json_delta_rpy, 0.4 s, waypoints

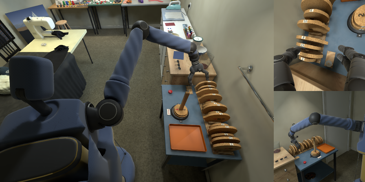R 409 -1020 190, -41 -26 -87, 11 94 -33, 120, tips 0 -72 177, 15 70 178, -15 71 178. Base. Camera -281 -339 1060, 63 -9 -77, -20 -98 -5

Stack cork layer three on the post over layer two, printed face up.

{"arm": {"position": {"x": 47.5, "y": -83.2, "z": -10.1}, "rotation": {"roll": -4.4, "pitch": -20.3, "yaw": -1.0}, "thumb": {"thumb_x": 0.0, "thumb_y": 0.9, "thumb_z": 0.0}, "index": {"index_x": 0.0, "index_y": -0.2, "index_z": 0.0}, "middle": {"middle_x": 0.0, "middle_y": -1.7, "middle_z": 0.0}}}
